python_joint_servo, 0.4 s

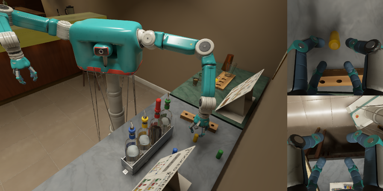R joints 97 87 -95 123 103 -75 -49, 369 -339 355, 0 1 -100, -18 98 1, 56, tips 0 -35 123, 34 0 123, 0 35 123, -35 0 123. L joints 29 90 -75 83 -78 44 -76, 291 635 91, -1 0 -100, 33 -95 0, 51, tips 0 33 123, 32 0 123, 0 -32 123, -33 0 123. Torso joints 658. Base. Camera 985 440 814, -79 -16 -59, -21 98 2
right.servo_j([1.686, 1.526, -1.666, 2.154, 1.802, -1.317, -0.855])
right.gripper.move(0.056)
right.move_thumb(0.000, -0.035, 0.123)
right.move_index(0.034, 0.000, 0.123)
right.move_middle(0.000, 0.035, 0.123)
right.move_ring(-0.035, 0.000, 0.123)
left.servo_j([0.508, 1.578, -1.311, 1.441, -1.369, 0.771, -1.333])
left.gripper.move(0.051)
left.move_thumb(0.000, 0.033, 0.123)
left.move_index(0.032, 0.000, 0.123)
left.move_middle(0.000, -0.032, 0.123)
left.move_ring(-0.033, 0.000, 0.123)
torso.move(0.658)
base.move(0.000, 0.000, 0.000)

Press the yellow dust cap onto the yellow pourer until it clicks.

right.servo_j([1.686, 1.525, -1.666, 2.153, 1.801, -1.317, -0.855])
right.move_index(0.035, 0.000, 0.123)
right.move_middle(0.000, 0.035, 0.124)
right.move_ring(-0.034, 0.000, 0.123)
left.servo_j([0.510, 1.548, -1.312, 1.413, -1.378, 0.770, -1.331])
left.gripper.move(0.042)
left.move_thumb(0.000, 0.028, 0.123)
left.move_index(0.028, 0.000, 0.123)
left.move_middle(0.000, -0.029, 0.123)
left.move_ring(-0.029, 0.000, 0.123)
